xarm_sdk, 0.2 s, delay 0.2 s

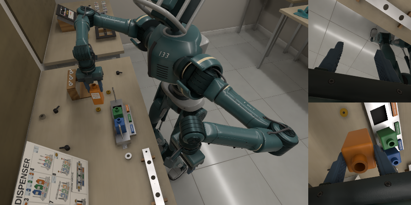R 404 -122 1056, 1 1 -100, -91 41 0, 49. L 258 409 1060, 0 -1 -100, 0 -100 1, 60. Base. Camera 480 600 1687, -33 -58 -74, -86 51 -2
right.set_servo_cartesian([403.9, -121.8, 1055.8, -179.8, 0.4, -114.3])
right.set_gripper_position(377)
left.set_servo_cartesian([258.3, 409.3, 1060.4, 179.6, 0.2, 0.1])
left.set_gripper_position(462)
base.move(0.0, 0.0, 0.0)

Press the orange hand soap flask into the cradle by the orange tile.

right.set_servo_cartesian([356.2, -117.8, 1044.7, -180.2, 0.1, -68.5])
right.set_gripper_position(316)
left.set_servo_cartesian([258.4, 409.4, 1060.6, 179.6, 0.1, 0.2])
base.move(-0.1, 0.0, 0.0)
